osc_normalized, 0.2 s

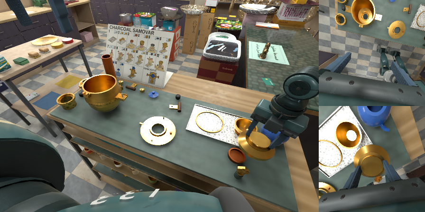R 473 -161 125, -1 -1 -100, -35 -94 2, 60. L 318 381 436, 0 0 -100, 0 -100 0, 110. Base. Head 23 44. Camera 105 32 520, 66 28 -70, 39 -92 0

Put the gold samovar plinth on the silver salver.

[0.188, 0.229, -0.006, 0.002, -0.005, -0.099, 0.09, 0.000, 0.000, 0.000, 0.000, 0.000, 0.000, -1.00, 0.000, 0.000, 0.000, 0.000, 0.000]
